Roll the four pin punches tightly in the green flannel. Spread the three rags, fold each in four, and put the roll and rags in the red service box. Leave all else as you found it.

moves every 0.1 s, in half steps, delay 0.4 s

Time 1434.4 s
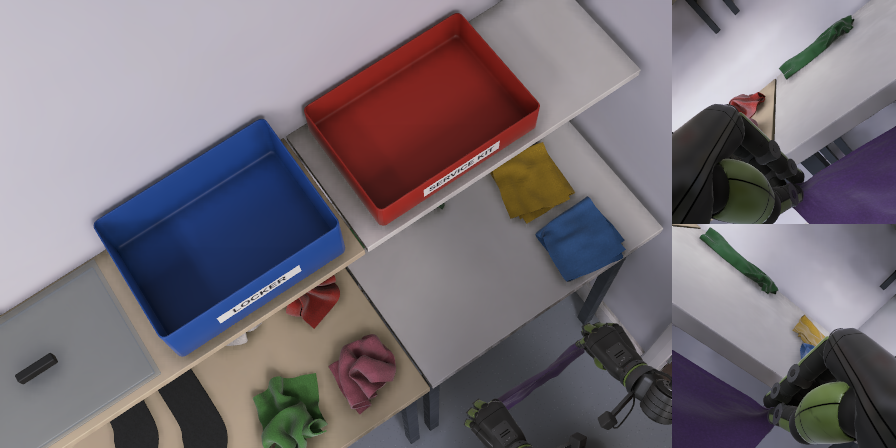C567 R580973371477590537452457576000t513541625i523550626m503551626r488547622l472548609e668935295 L530971340477590537548544424000t515462625i523451625m504452625r487453622l472451609e498941249

hold
hold
hold
hold
hold
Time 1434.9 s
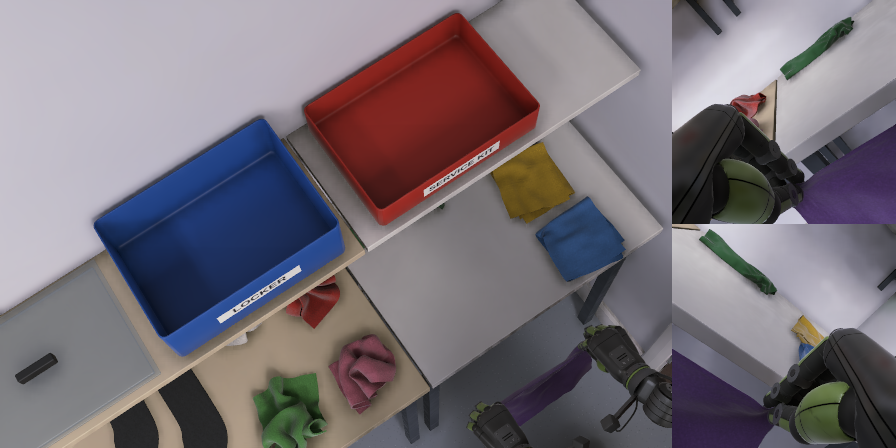C567 R580972370476590537452456576000t513541625i523550626m503551626r488547622l472548609e668935294 L531971339476590537548544424000t515462625i523451625m504452625r487453622l472451609e498941249

hold
hold
hold
hold
hold
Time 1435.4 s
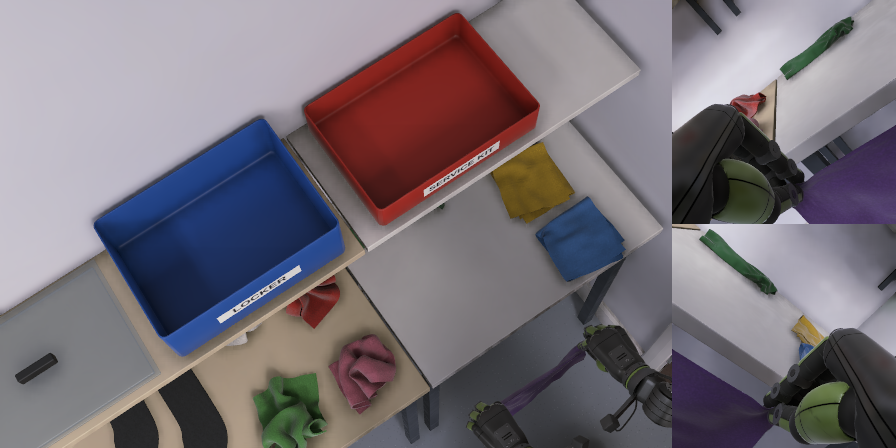C567 R580972370476590537452456576000t513541625i523550626m503551626r488547622l472548609e668935294 L531971339476590537548544424000t515462625i523451625m504452625r487453622l472451609e498941249

hold
hold
hold
hold
hold
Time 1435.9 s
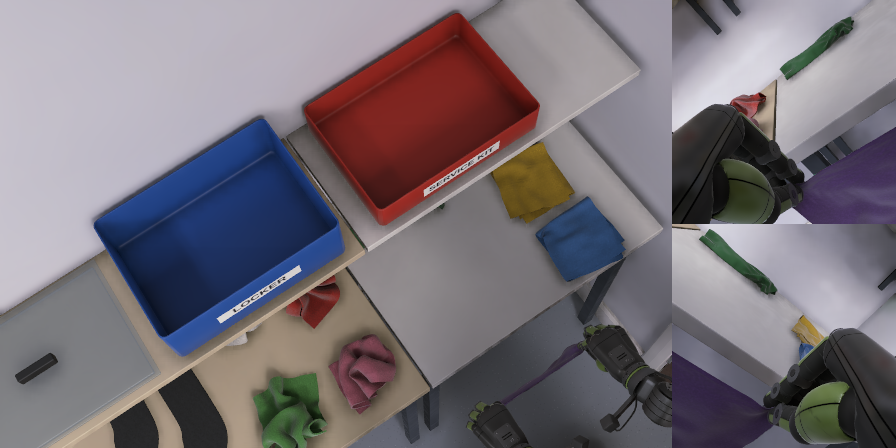C567 R580972370476590537452456576000t513541625i523550626m503551626r488547622l472548609e668935294 L531971339476590537548544424000t515462625i523451625m504452625r487453622l472451609e498941249

hold
hold
hold
hold
hold
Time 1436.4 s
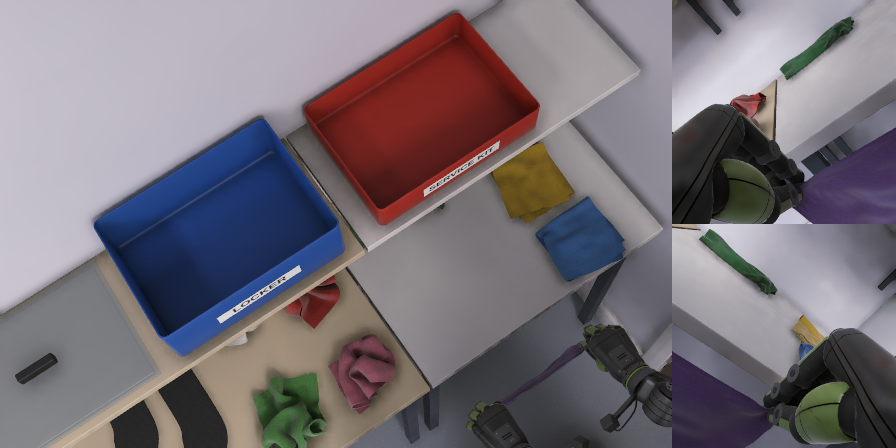C567 R580972370476590537452456576000t513541625i523550626m503551626r488547622l472548609e668935294 L531971339476590537548544424000t515462625i523451625m504452625r487453622l472451609e498941249

hold
hold
hold
hold
hold
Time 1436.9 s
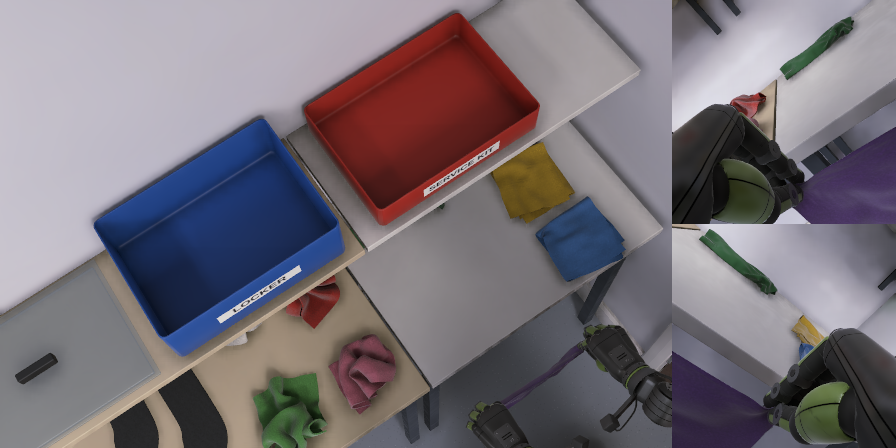C567 R580972370476590537452456576000t513541625i523550626m503551626r488547622l472548609e668935294 L531971339476590537548544424000t515462625i523451625m504452625r487453622l472451609e498941249

B503500500
B514500500
B529500500
B539500500
B541500500
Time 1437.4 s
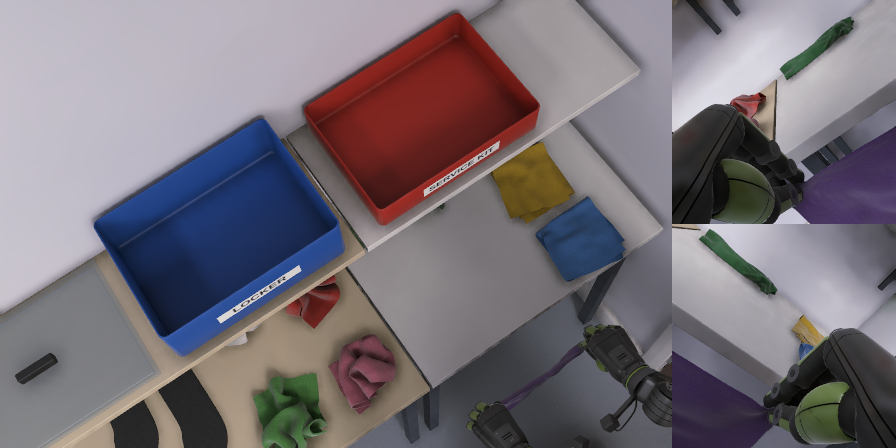C567 R580972370476590537452456576000t513541625i523550626m503551626r488547622l472548609e668935294 L531971339476590537548544424000t515462625i523451625m504452625r487453622l472451609e498941249

B534500500
B519500500
hold
hold
hold
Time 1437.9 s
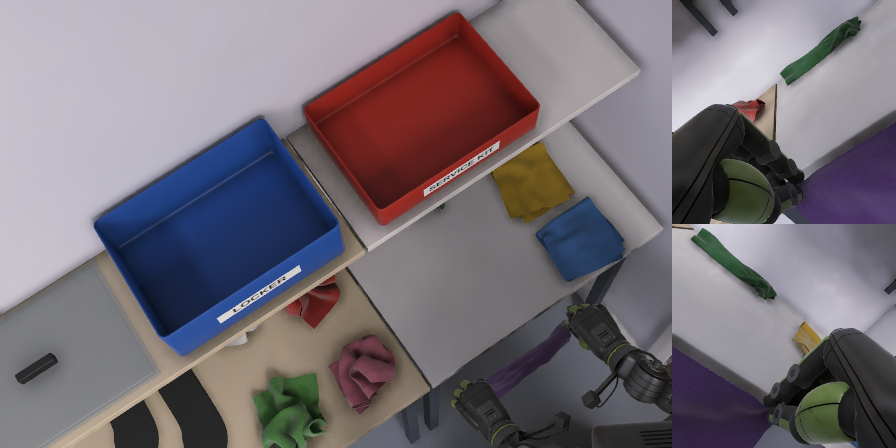C567 R571973383477590537452456576000t513541625i523550626m503551626r488547622l472548609e660936307 L522971352476590537548544424000t515462625i523451625m504452625r487453622l472451609e489941262

hold
hold
hold
hold
hold
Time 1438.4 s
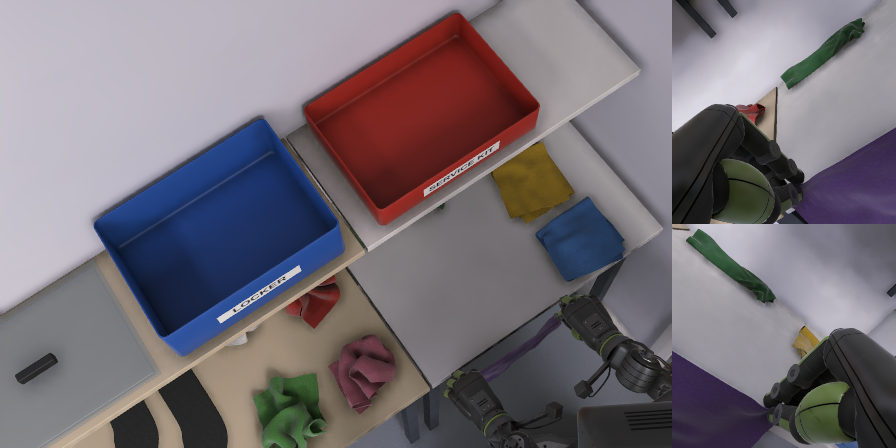C567 R570972386476590537452456576000t513541625i523550626m503551626r488547622l472548609e658935310 L520970354476590537548544424000t515462625i523451625m504452625r487453622l472451609e487941265

hold
hold
hold
hold
hold
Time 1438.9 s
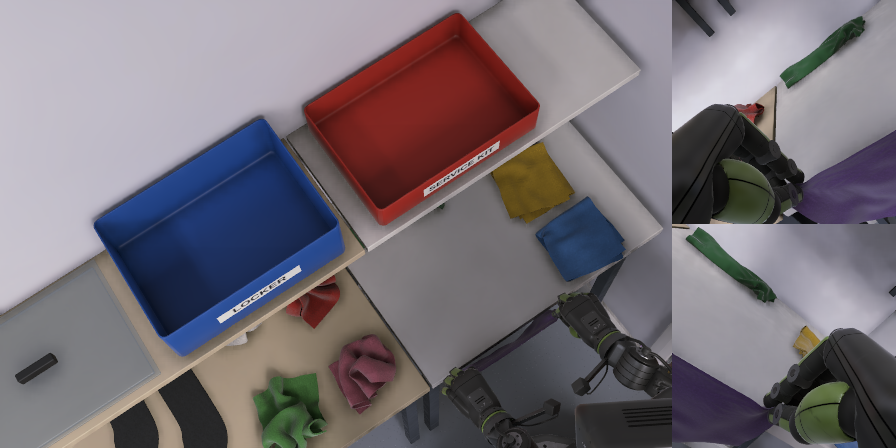C567 R569972387476590537452456576000t513541625i523550626m503551626r488547622l472548609e657935311 L520971356476590537548544424000t515462625i523451625m504452625r487453622l472451609e487941265

R493500508498500499500 L493500508498500499500
R488502516497500498500 L488504516
R482506529495500497500 L482506529497500498500
R478508536495500497500 L476508535494500494500
R474506538494500494500 L474508538492500493500
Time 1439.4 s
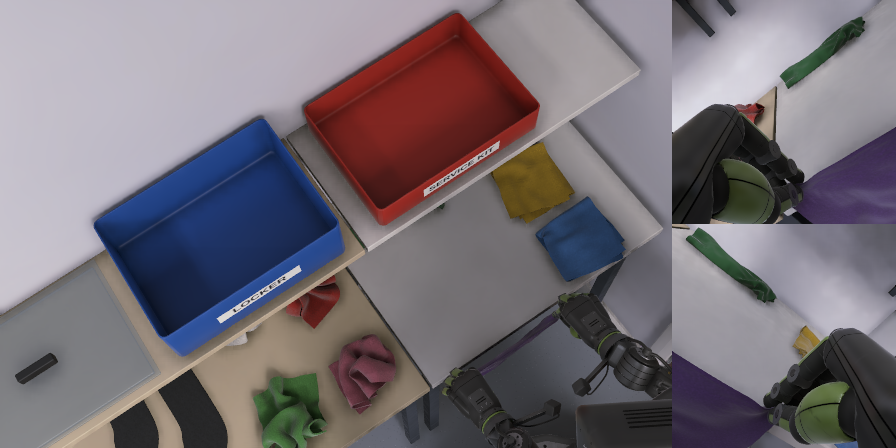C567 R569972387476590537452456576000t513541625i523550626m503551626r488547622l472548609e657935311 L520971355476590537548544424000t515462625i523451625m504452625r487453622l472451609e487941265

R474506538491500495500 L474506538491500495500
R474504538491500495500 L477504537491500495500e489490533
R475502536490500494500 L475502536490500494500e488488534
R476500539489500491500 L474500538489500491500e489488535
R476498539487500490500 L476500539489500491500e489488535
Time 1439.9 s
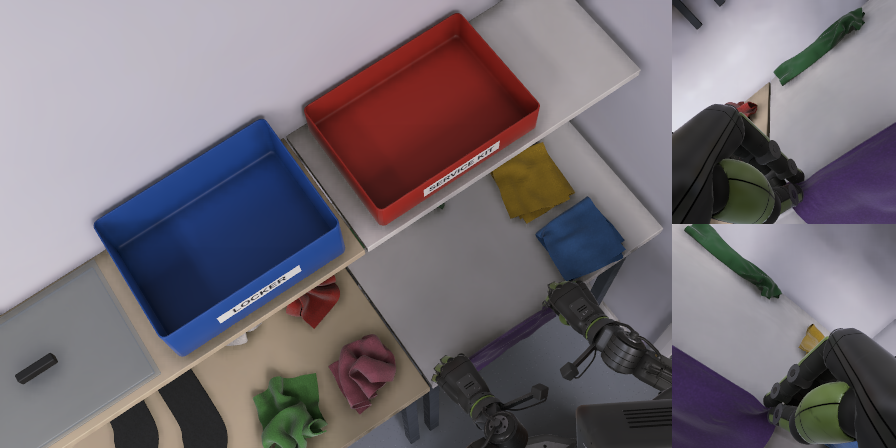C567 R564974394479592533450461578000t513542625i523550626m503551626r488547622l472548609e653939322 L515973363479592533549539422000t515462625i523451625m504452625r487453622l472451609e485940270

R474498538486500492500 L474500538487500490500
R474498538486500492500 L474498538487500490500
R474498538486500492500 L474498538486500492500
R476498539485500489500 L474500538484500491500
R476498539482500488500 L474500538482500488500
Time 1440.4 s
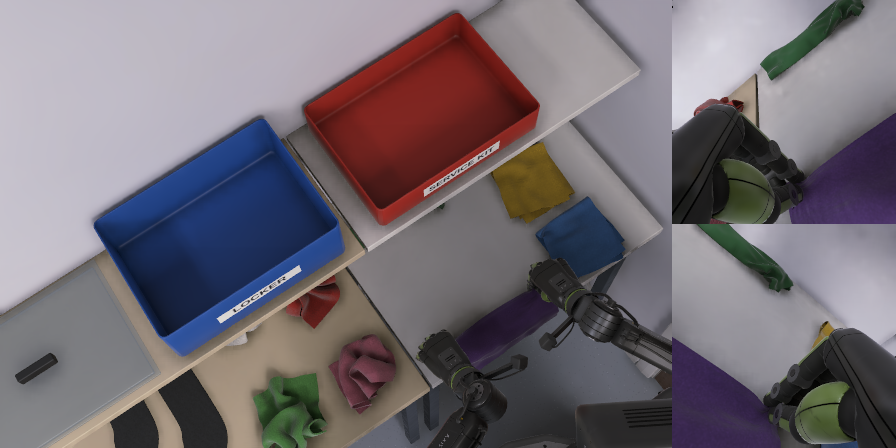C567 R558976404485596524448471581000t513542625i523550626m503551626r488547622l472548609e645942339 L509974372485596524551529419000t515462625i523451625m504452625r487453622l472451609e483937279

R474498538479500488500 L474498538480500487500
R474498538477500487500t505531486 L474498538478500486500
R477498537477500485500 L475500536477500485500
R479498529482500488500m502490495 L481500530480500487500
R486498522487500490500 L487498520486500492500e500476537
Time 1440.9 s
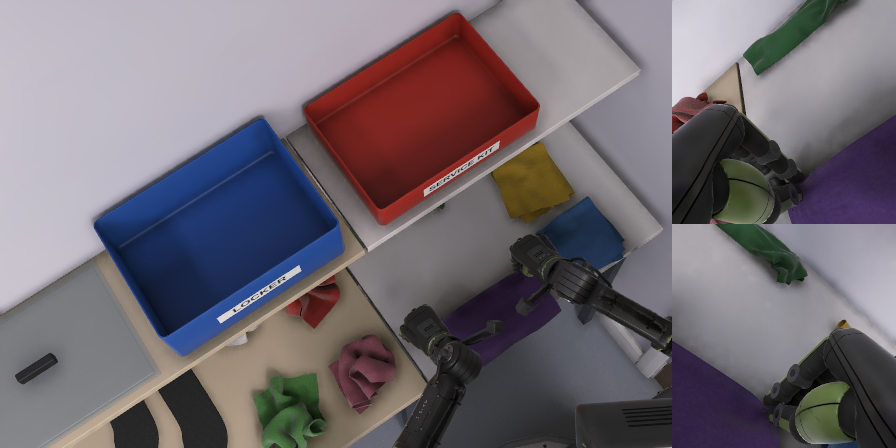C567 R552976415494599510447488584000t513542625i523550626m503551626r488547622l472548609e632941354 L502975383493599510553512416000t515462625i523451625m504452625r487453622l472451609e481933290

R492496509 L493496508493500496500
hold
hold
hold
hold
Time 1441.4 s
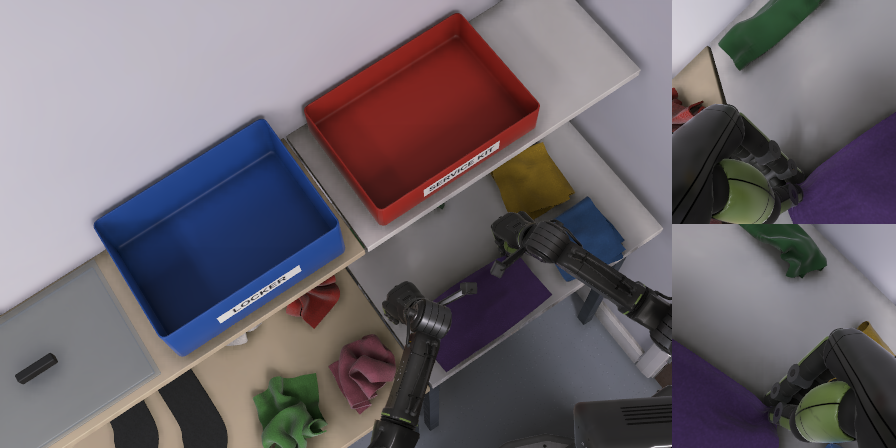C567 R545977424507599489447513583000t513542625i523550626m504552626r488547622l472548609e618937368 L496975393507599489553487416000t515462625i523451625m504452625r487453622l472451609e482926303

hold
R502498497
hold
hold
hold
Rt505527488i496486494m500492496r500502500l500502500 L499498497t503473488i497514493m500506496r500498500l500499500
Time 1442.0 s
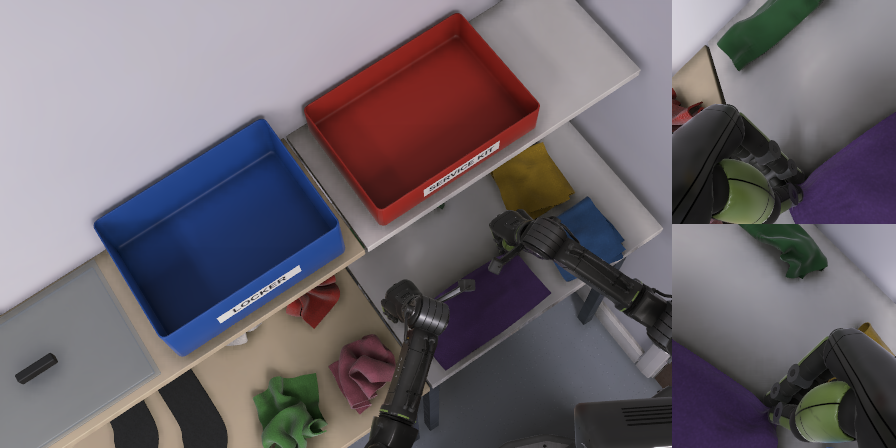C567 R545977425508599489447514583000t513543625i523550626m504552626r488547622l472548609e617937368 L496975393508599488553486417000t515462625i523451625m504452625r487453622l472451609e482925304

Rt503510495i497498498m500501498r500508500l499509501 Lt501488495i498501499m500496499r500491501l499495500
Rt502491499i499512501m500513500r499518500l499517501 Lt501506499i500488500m500488499r499484501l499485500
Rt503483500i502515501m501513500r500519500l500517500 Lt501513500i502484500m501482501r500480501l500482500
Rt503481500i501518499m501514499r500513500l501511499 Lt501516501i501483499m501483501r500487500
Rt501488501i500509499m500507500r501506500l501507499 Lt500510501i500490500m500490501r501494499l501492500
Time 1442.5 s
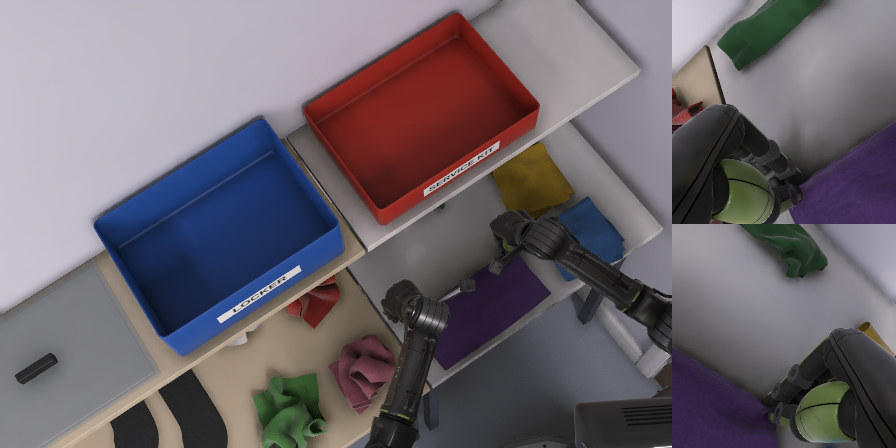C567 R545977425508599489447514583000t512543625i520551626m503552626r488547622l472549609e617937368 L496975393508599488553486416000t514461624i520450626m504452625r487452622l472450609e482925304

Rt500496500i500502499m500503500r500502500 Lt500503500i500497500m500497500
Li500501500
Rt500501500
Rt500501500
hold
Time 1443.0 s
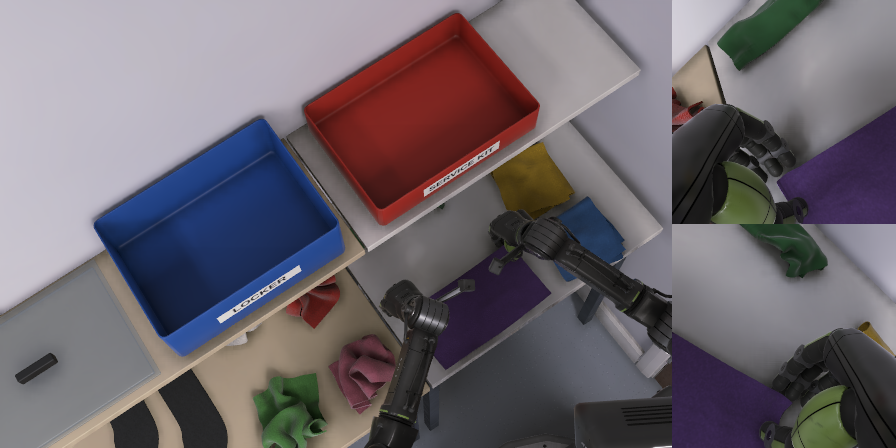C567 R545977425508599489447514583029t515525624i521570626m504568625r488567622l472569609e617937368 L495975393507599488553486417028t515474624i521431625m504432625r487432622l472431610e482925304

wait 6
L502496497
hold
L499498497
hold
R499496497t500494500i500506500m500506500r500506500l500506500 L498496499t500507500i500493500m500494500r500493500l500493500
R497488501t500485500i500515500m500515500r500516500l500515500 L496488503502502501500t500515500i500485500m500485500r500488500l501487500
R493476505503498504500r500513500 L495480509503504502500r500487500
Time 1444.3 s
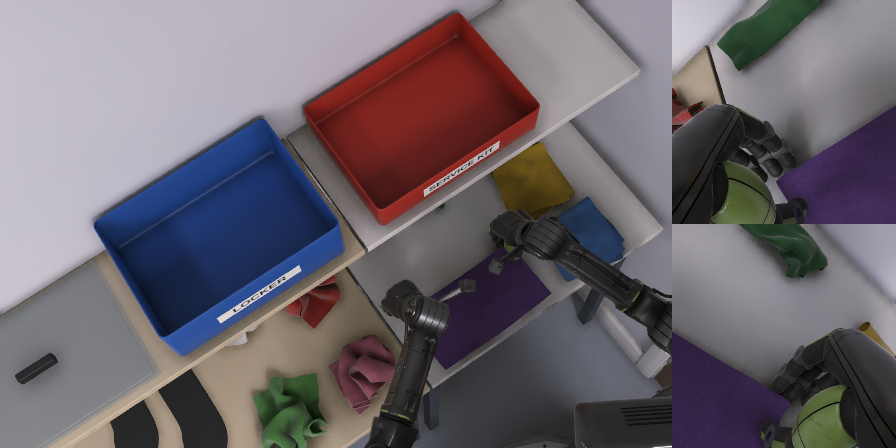C567 R545977425508599489447514583027t515526624i521568625m504568626r487568622l472570609e617937368 L496975393507599488553486417027t515474624i521432625m504432625r488432622l472430610e482925304

R490464506506490506500t500490500r500510500l500509500 L495468513507510504500r500490500l500492499
R490456501508484507500 L495458513509518505500l500495499
R492458493508478507500i500501500 L499458511510522503500
R497466485506476506500 L503464506508526502500
R502476476504476505500 L505474503505528503500
R502482471503474504500 L508482502506528501500
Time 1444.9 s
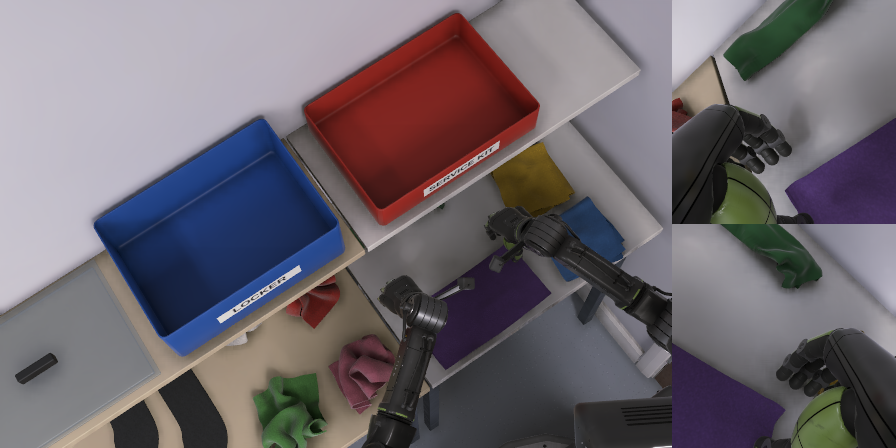C567 R544972426506599491444511582055t515512624i521582626m504582626r487582622l472585609e617936369 L495971395505599491550489414055t515488624i521418625m504418625r488419622l473418610e481924305

R504488468503474502500 L507488499504528500500
R505490466503474502500 L507488499503528499500
R505488466501476503500 L507486499503528499500
R502488467501476503500 L508488498504528500500
R502490467501474503500 L510488499504528500500
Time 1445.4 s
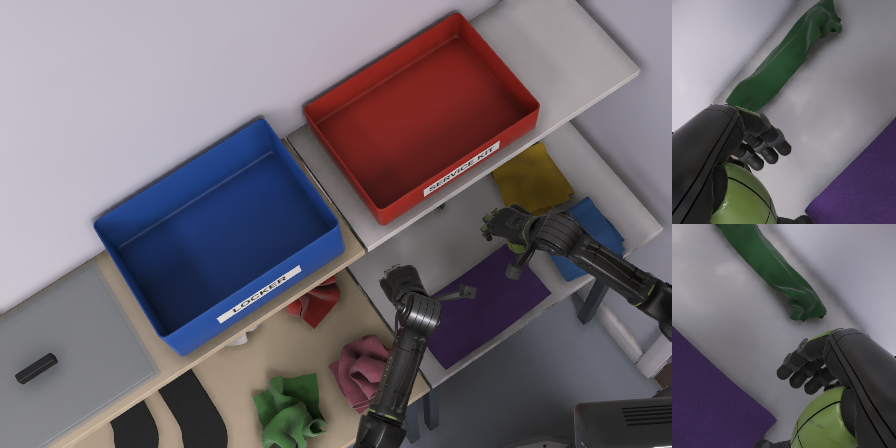C567 R543964422502600497426504568057t515511624i521583626m504583626r487584622l472585609e623934370 L495963398501600497528497404057t515489624i521418625m504417625r488417622l473414609e476921303

R503492465502474501500 L509490500502528501500
R505492466502472501500 L509492500500528500500
R502496467500472500500 L511496501501528498500e492484507
R502496467500472500500 L512496502503528499500
R501496466500472500500 L512498502500530500500
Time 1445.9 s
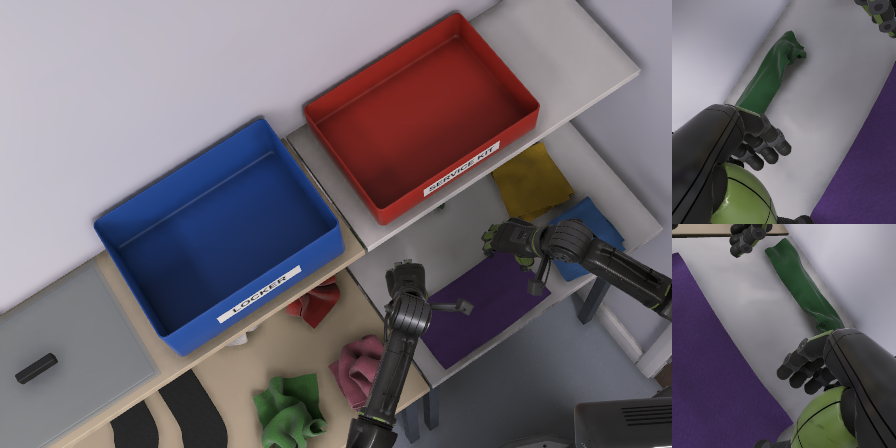C567 R544962413500600499412501548057t515511624i521583626m504583626r487584622l472585609e630933370 L498960398500600500501500400057t515489624i521418625m504417625r488417622l473414609e472919302

R501496466500472500500 L513498501500530500500
R502496467500472500500 L511496501500528500500
R501498473500478500500 L509498500500522500500
R502498480498484499500 L507498499501516498500
hold
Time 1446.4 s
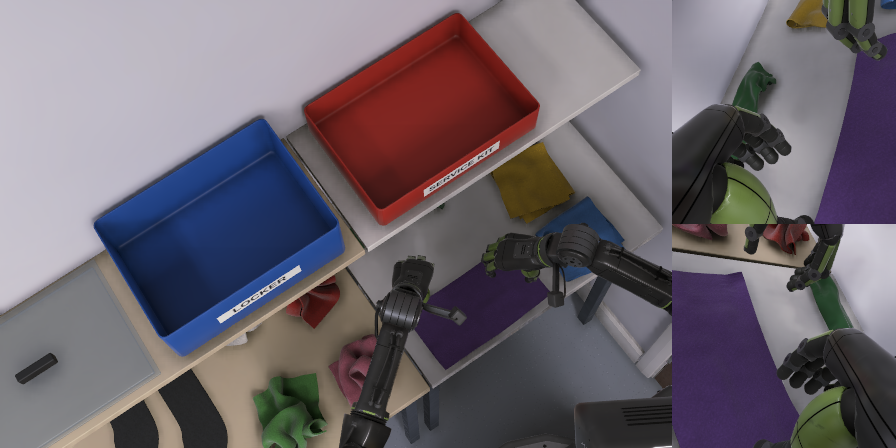C567 R545961404500600500403500523057t515511624i521583626m504583626r487584622l472585609e635931371 L501960399500600500474500404057t515489624i521418625m504417625r488417622l473414609e471915304

R500498496500498500500
L501498498500500500500
hold
R499498497t500496500i500504500m500504500r500503500l501501500 L501498498t500504500i500496500m500496500r500496500l500497500
R497498494500494500500 L504498500500504500500
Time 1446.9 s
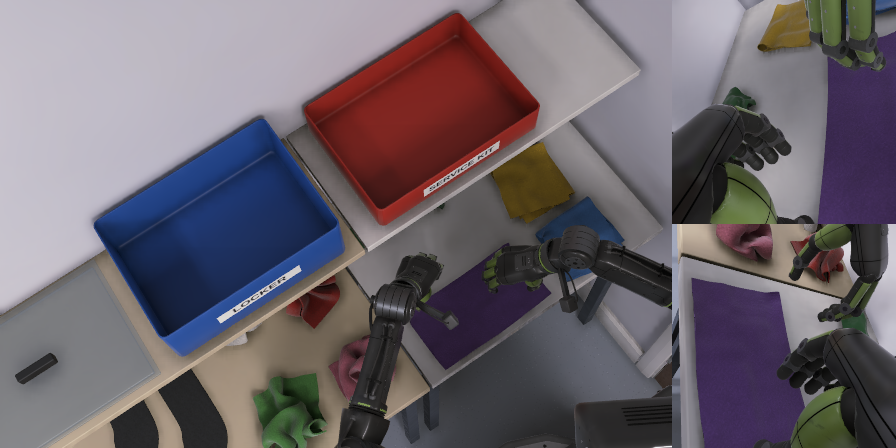C567 R545961399500600500400500505057t515511624i521583626m504583626r487584622l472585609e636930372 L503960400500600500457500410057t515489624i521418625m504417625r488417622l473414609e471914306

R492500489500488500500t500497500l500501500 L511500504500510500500
R488504484500480500500l500502500 L517504507500518500500
R487504479500476500500 L521506507500522500500
R486504476500474500500l500502500 L525506509500524500500
R486506476500472500500 L525504509500524500500
R483506477502472501500 L525504509500524500500
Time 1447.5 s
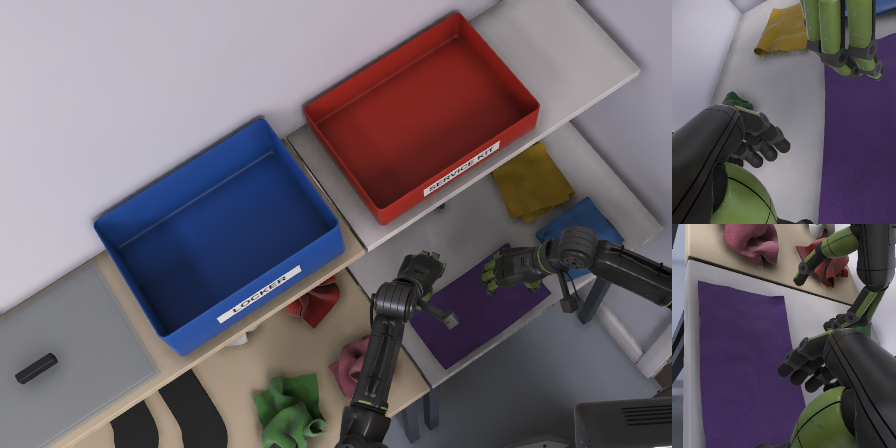C567 R544961397500600500400500500064t515507624i521586626m504586626r487586622l473587609e636930372 L504960401500600500453500412064t515493624i521414625m504414625r488413622l473411609e472913307

R483506477502474501500 L524506511500522500500
R485506478500474500500 L522506510500522500500
R485508478500476500500 L523508508500522500500
R484514480500478500500 L525514505500522500500
R485518482500480500500 L523518504501520498500
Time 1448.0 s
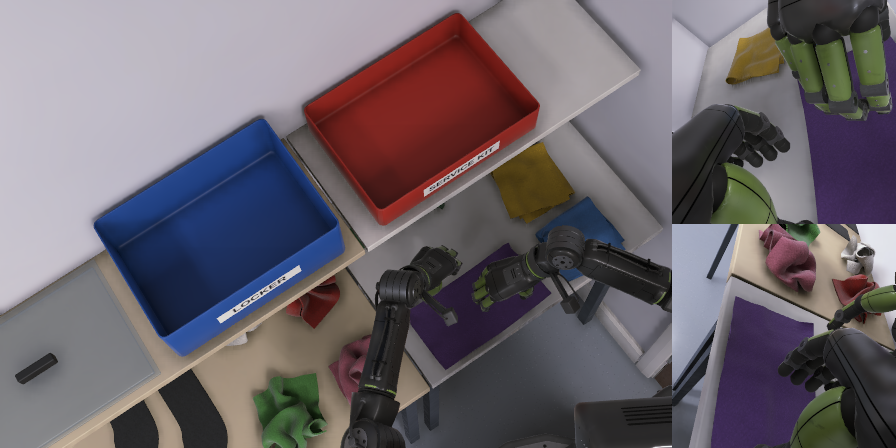C567 R540963392500600500403500475064t515507624i521586626m504587626r487587622l473589609e631930374 L510962404500600500435500424064t515493624i521414625m504413625r488413622l473411609e477912314

R485522485500482500500 L521522503501516498500
R487526486500484500500 L519526499500514500500
R491530491500490500500 L515530497500510500500
R494530494500494500500 L510530499500506500500
R496526495 L504524497500504500500
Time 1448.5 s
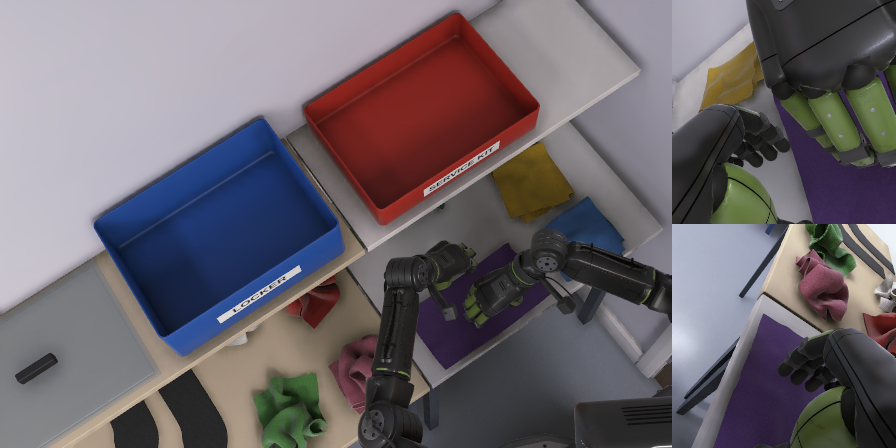C567 R536967387500600500411500454064t515507624i521586626m504587626r487587622l473589609e625930375 L517966407500600500421500439064t515493624i521414625m504413625r488413622l473411609e485911321

R499518497 L500518496e506496506
L500508496502500501500
R499500497
hold
L499498497
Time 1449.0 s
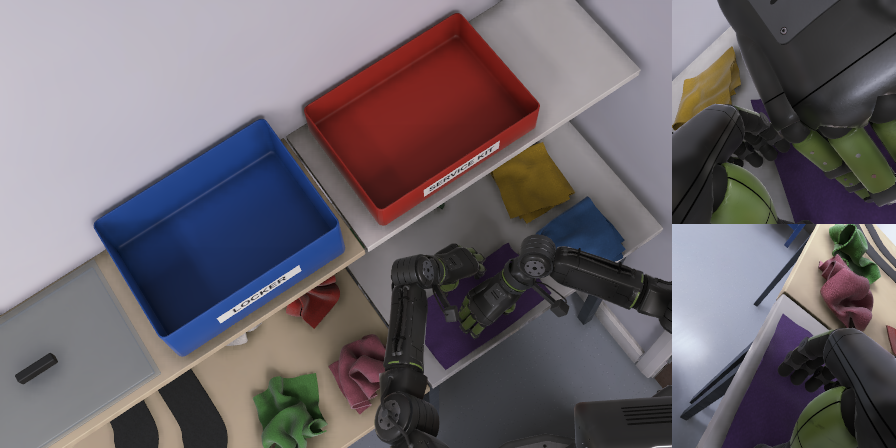C567 R534975385500600500416499446064t515507624i521586626m504587626r487587622l473589609e622931374 L520974407500600499416500446064t515493624i521414625m504413625r488413622l473411609e492912324

hold
hold
R499500497 L499500497
R499502497
R499502497 L500502496
R499502497 L502502497
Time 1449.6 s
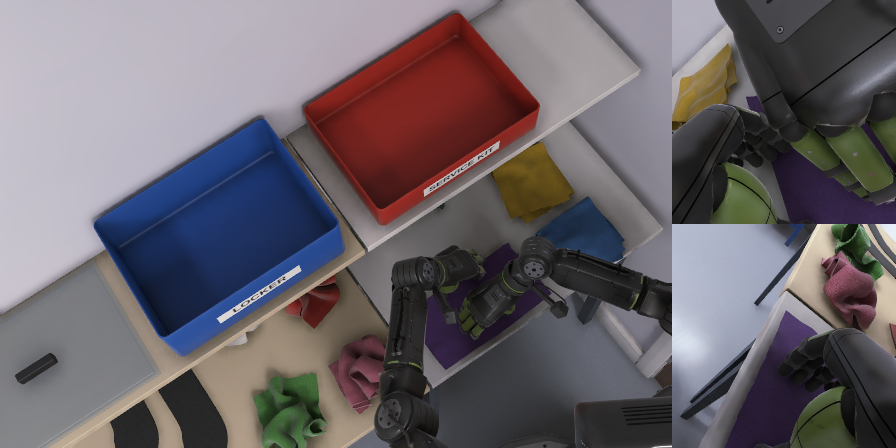C567 R534977385500600500415500447064t515507624i521586626m504587626r487587622l473589609e622932374 L520976407499600500416499446064t515493624i521414625m504413625r488413622l473411609e491912324

R499502497 L501502498
R501504498 L499502497
R501504498 L499502497
R499502497 L500504496
R499504497
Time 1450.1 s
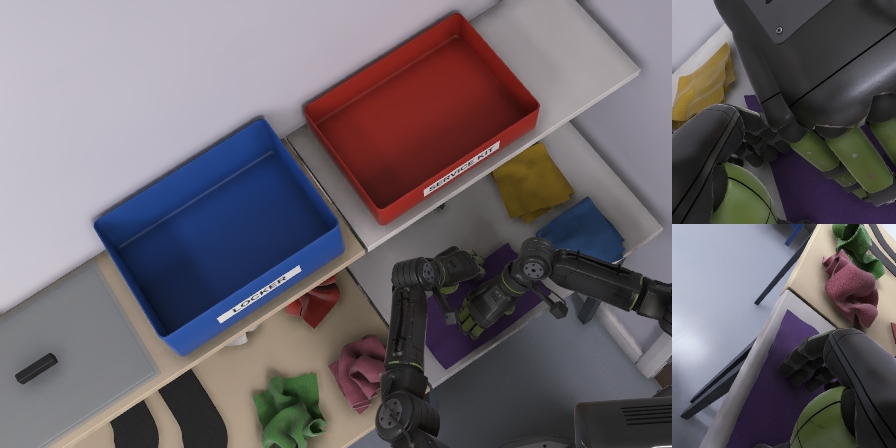C567 R534977385500600500415500447064t515507624i521586626m504587626r487587622l473589609e622932374 L520977407500600500416499446064t515493624i521414625m504413625r488413622l473411609e492912324

hold
hold
Rt500505500i500496500m500495500r500495500l500497500 Lt500494500i500506500m500505500r500505500l500506500
hold
R501502498t500505500i500495500m500495500l500497500 L497504496t500494500i500506500r500505500l500506500
Rt500505500i500495500m500495500r500495500l499496500 Lt500495500i500505500m500505500r500505500l500506500
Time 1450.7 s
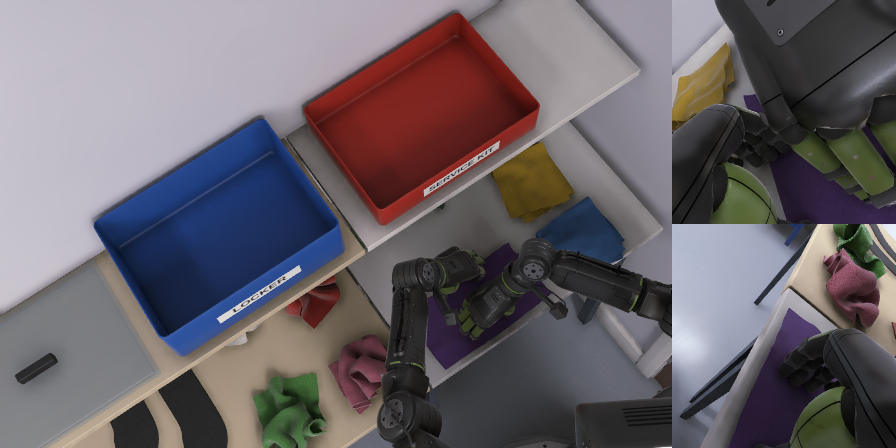C567 R534978385499600500415499447065t515507624i521586626m504586625r487587622l473589609e622932373 L520977407500600500416500446064t515493624i521414625m504414625r488413622l473411609e492912324

Rt500505500i500495500m500495500r500495500 Li500505500r500505500l500506500
Rt500505500i500495500m500495500r500495500l500496500 Lt500496500i500505500m500504500r500505500l500506500
Rt500505500i500495500m500495500r500494500l500496500 Lt500496500i500505500m500504500r500505500l500506500
Ri500495500m500495500r500494500 Lt500496500i500505500m500504500r500505500l500506500
Rt500505500i500495500m500495500r500494500l500496500 Lt500496500m500504500r500505500l500505500
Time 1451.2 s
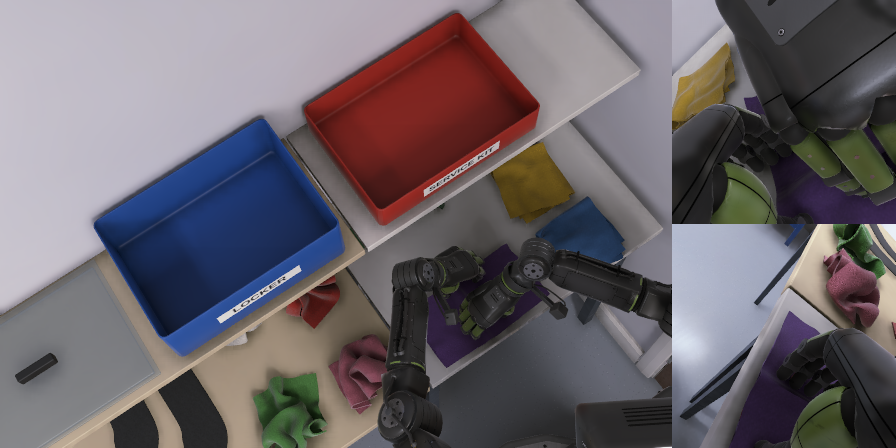C567 R534978385499600500415499447055t515511624i521581625m504580625r487580622l473584610e622932373 L520977408500600500416500446052t515487624i521420625m504420625r488420622l473420609e492912324

Rt500499500i500495500m500495500r500494500l500496500 Lt500496500i500505500m500504500r500506500l500505500
Rt500499500i500495500m500495500r500494500l500496500 Lt500496500m500504500r500505500l500505500
Ri500495500m500495500r500494500l500496500 Lt500496500i500504500m500504500r500506500l500505500
Ri500494500m500495500r500494500l500496500 Lt500496500i500504500m500504500r500506500l500505500
Ri500494500m500495500r500494500l500496500 Lt500496500i500504500m500504501r500506500l500505500
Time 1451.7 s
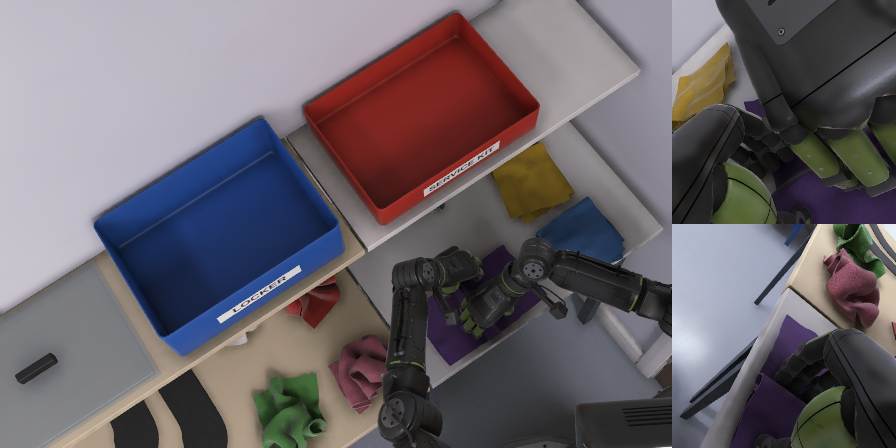C567 R534978385499600500415499447043t515515624i521575626m504573625r487571622l472578609e622932374 L520977408500600500416500446042t515482624i521425625m504425625r488427622l473429609e493912324

Ri500494500m500495500r500494500l500496500 Lt500495500i500504500r500506500l500505500
Ri500494500m500495500r500494499l500495500 Lt500501500i500504500m500504500r500506500l500505500
Ri500494500m500495500r500494499l500495500 Li500504500m500505500r500506500l500505500
Ri500494500m500495500r500494500l500495500 L498502495i500504500m500505500r500506500l500505500
Ri500494500m500495500r500495500l500494500 Li500504500m500504500r500506500l500505500
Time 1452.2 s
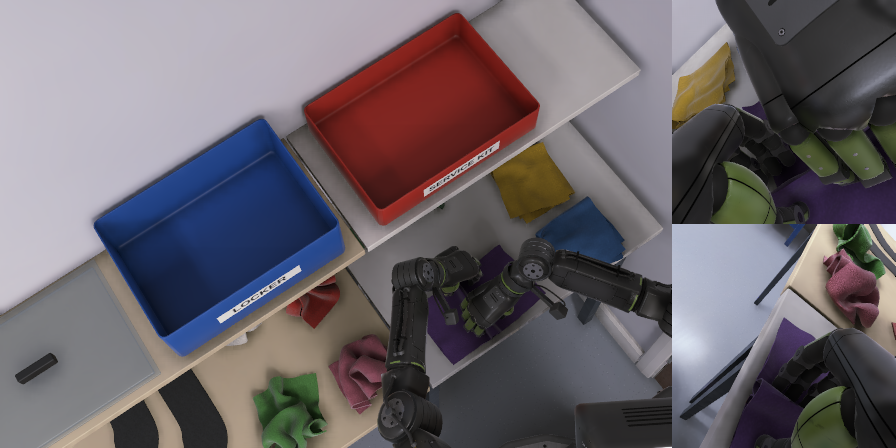C567 R534978385499600500415499447037t515514624i521567626m504566625r487562622l472572609e622932374 L520977408500600500416500446031t515477624i521431625m504431625r488436622l472437609e492912325

Ri500494500m500494500r500495500l500494500 L498504495i500504500m500505500r500506500l500505500
Ri500494500m500494500r500494500l500494500 Li500504500m500504500r500506500l500505500
Ri500494500m500494500r500495500l500494500 Li500504500m500504500r500506499l500505500
Ri500493499m500494499r500496500l500494500 L496504495i500504500m500504500r500505499
Ri500493499m500494500l500494500 Li500504500m500504500l501503500
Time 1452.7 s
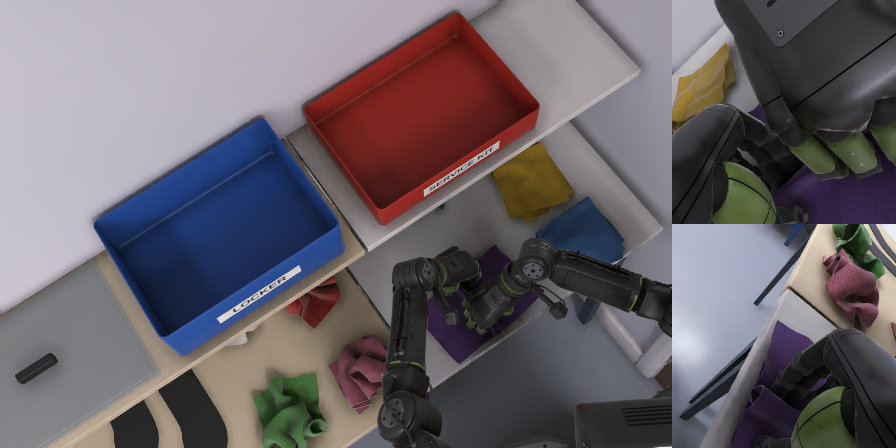C567 R534978385499600500415499447029t515514624i521559626m504558626r487553622l472563610e622932374 L520977407500600500416500447026t515478624i521436625m504438625r488446622l472445609e492912324

Rt500504500m500497500l500493500 Li500504500m500504500
R502504497t501519498i499494498m500497499l501494500 Li500504500m500504500
Rt502532493i499488495m500495496 Li500504500m500504500
Rt504539488i498484492m501491495 Li500504500m500504500
Rt503531489i498485492m501490496 Li500504500m500504500
